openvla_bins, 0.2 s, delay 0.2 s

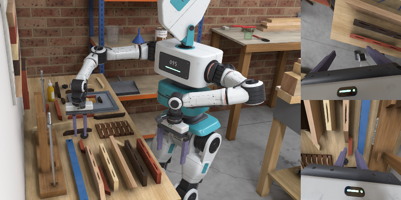R -352 168 1666, -4 91 42, -97 6 -23, 34. L 90 238 1456, -6 91 42, -69 -34 64, 128. Base. Camera 957, 6 -91 -42

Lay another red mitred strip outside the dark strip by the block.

128 128 128 129 125 128 68 128 128 128 128 128 128 255 128 128 128
